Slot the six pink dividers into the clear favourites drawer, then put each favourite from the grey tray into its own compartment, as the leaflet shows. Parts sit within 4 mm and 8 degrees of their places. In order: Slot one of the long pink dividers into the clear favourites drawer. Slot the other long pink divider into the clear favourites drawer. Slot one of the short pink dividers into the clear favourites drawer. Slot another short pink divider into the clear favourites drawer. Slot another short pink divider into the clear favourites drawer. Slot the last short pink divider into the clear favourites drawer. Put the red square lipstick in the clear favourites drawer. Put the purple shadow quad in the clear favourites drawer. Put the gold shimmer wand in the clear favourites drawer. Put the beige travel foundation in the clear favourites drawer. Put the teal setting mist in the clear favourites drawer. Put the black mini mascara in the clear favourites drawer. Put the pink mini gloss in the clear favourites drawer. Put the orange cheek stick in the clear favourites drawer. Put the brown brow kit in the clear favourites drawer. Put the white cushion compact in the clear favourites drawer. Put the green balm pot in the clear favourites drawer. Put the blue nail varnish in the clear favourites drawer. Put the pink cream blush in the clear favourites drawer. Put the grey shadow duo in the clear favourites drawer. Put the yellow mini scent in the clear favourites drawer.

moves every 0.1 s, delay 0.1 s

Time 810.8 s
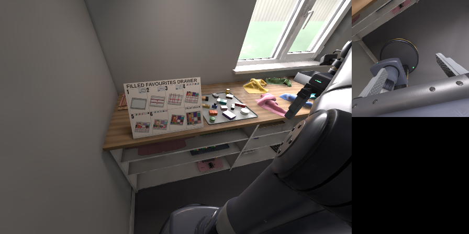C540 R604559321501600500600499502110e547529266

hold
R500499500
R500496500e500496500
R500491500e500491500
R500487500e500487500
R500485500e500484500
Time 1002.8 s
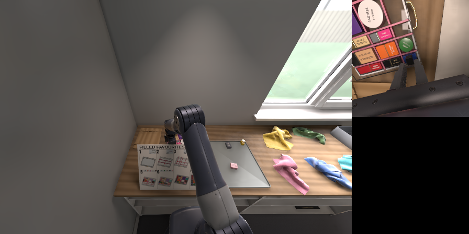C540 R493687385501600501528501404020e515568329

R557497494500497500540
R559500494500497500540
R560501495500497500533
R560501495500497500500
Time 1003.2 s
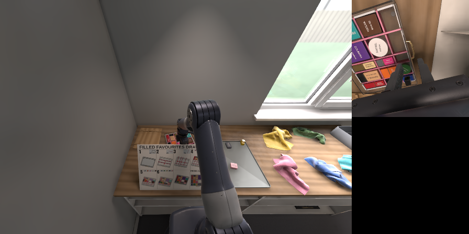C540 R516685384500600501532501405038e527562329

R559500494500497499500
R560501493500497499500
R559501493500495499500
R559501491500493500500
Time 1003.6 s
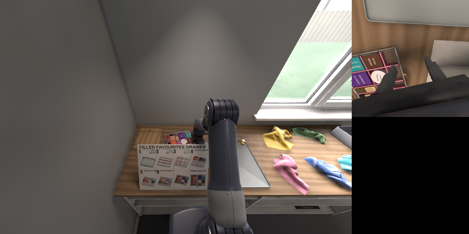C540 R542685382500600501537501407062e542561329

R558500487500489500500
R558500483500485499500
R555501479500479499500
R554501475500474499500
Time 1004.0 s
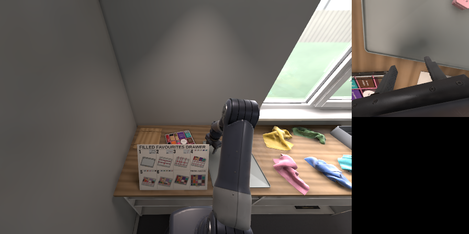C540 R567686377500600501552501414062e556560326

R552501471500469499500
R550501468500466499500
R547501467500465499500
R543502469499466499500
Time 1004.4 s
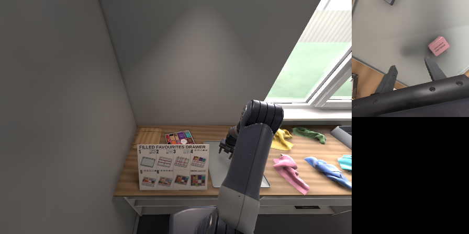C540 R590687365500600501584500446062e570559321

R530507478499476500500
R517511487499486500500
R507507495500494499500
hold
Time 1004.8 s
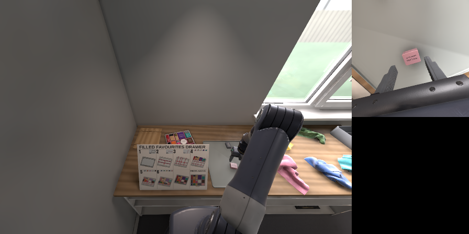C540 R604690356500600500598500480062e579561317

R499500499
R499500499
R500501499
R499507499
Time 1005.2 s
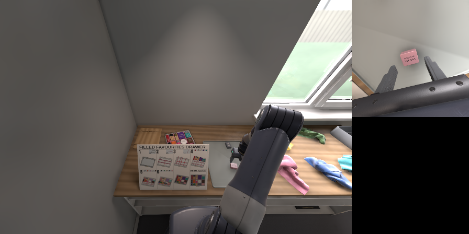C540 R605690356501600500598499482062e579561317

R498515499
R498518499
R499517500
R499515499
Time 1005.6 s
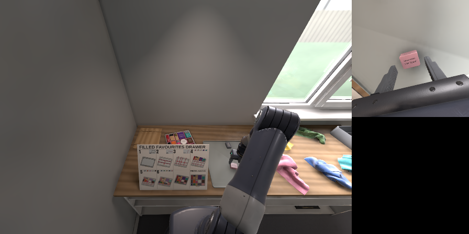C540 R604697355501600500598499482062e581566320

R500512499
R500506500500500500500
hold
hold
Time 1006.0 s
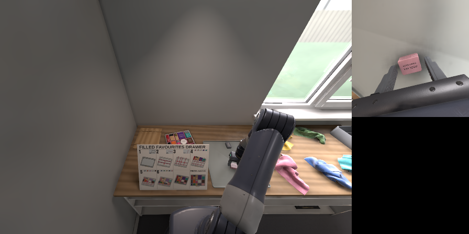C540 R604701355501600500598499482062e582568322

R500499499500500500460
R500499499500500500460
R500499499500500500460
R500500499500500500460
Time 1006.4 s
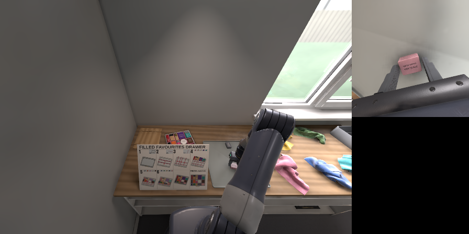C540 R604701355501600500598499482044e582568322

R500500499500500500490
R500500499500500500490
R499500499500500500490
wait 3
R500500500
hold
hold
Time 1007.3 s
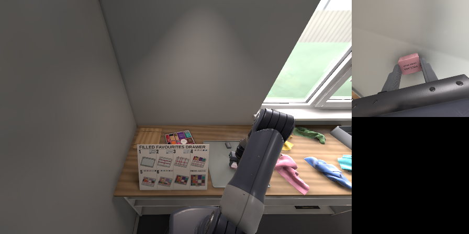C540 R604701356501600500598499482043e582568322

hold
R500488499
R499475500
R497466502
R492465506500499500500
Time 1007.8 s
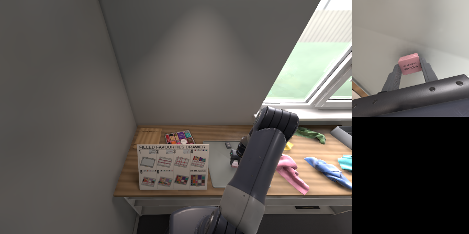C540 R604692356501600500598499482043e579562318

R478474518500497499500
R464486531500496499500
R457495538500495498500
R455498539501495498500
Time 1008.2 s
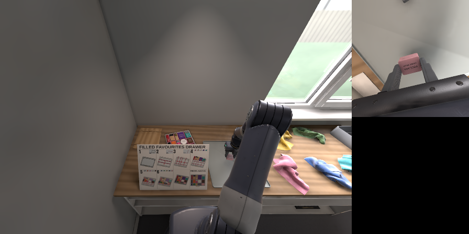C540 R593684366502600500599498486043e571558319

R454499539501494498500
R454500537501493498500
R451500534501492498500
R449499530501490497500
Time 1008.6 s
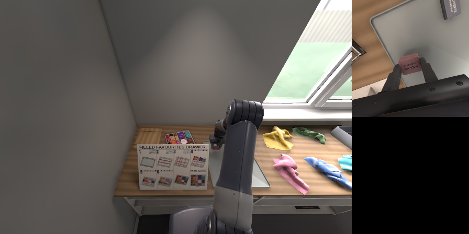C540 R572684382506600501600494496043e558561327

R448499526501488496500
R445500523501487495500
R445500520500486495500
R449500517500486495500
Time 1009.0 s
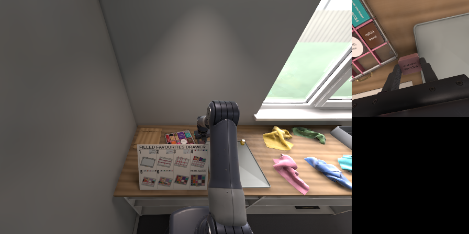C540 R548685393513599504598487514043e543565332

R463505511500489496500
R480509505501494498500
R492507501
hold
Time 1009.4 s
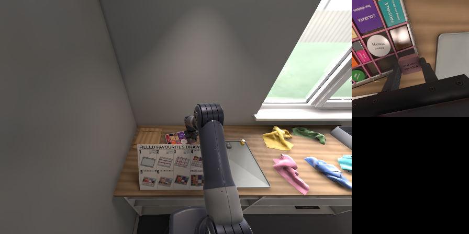C540 R534687398517598506594482527043e532570335

hold
hold
R501506498499500500500
R500512497
R500515498
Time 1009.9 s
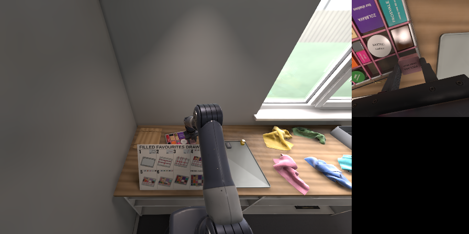C540 R534690397517598505595482527043e532572336

R501514499
R502513499
R501511499
R501510499
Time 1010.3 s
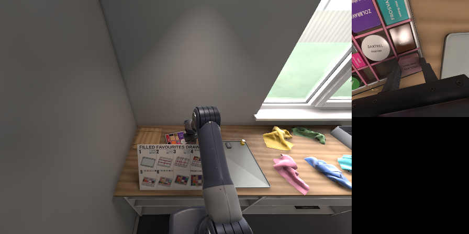C540 R534696397517598505595482527043e531575338

R501509499
hold
hold
hold
